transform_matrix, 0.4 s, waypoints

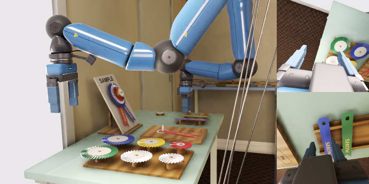R 298 -364 74, 1 1 -100, -11 -99 -1, 46. L 578 343 228, 0 0 -100, 0 -100 0, 94. Base. Camera 143 1074 375, 27 -95 -14, -96 -27 -4
right matrix: 0.994 -0.113 0.006 0.298 -0.113 -0.994 0.006 -0.364 0.005 -0.007 -1.000 0.074; gripper: 0.046
left matrix: 1.000 0.000 0.000 0.578 0.000 -1.000 0.000 0.343 0.000 0.000 -1.000 0.228; gripper: 0.094
base: 0.000 0.000 0.000

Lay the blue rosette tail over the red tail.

right matrix: 0.994 -0.111 0.002 0.296 -0.111 -0.994 -0.003 -0.376 0.002 0.003 -1.000 0.059
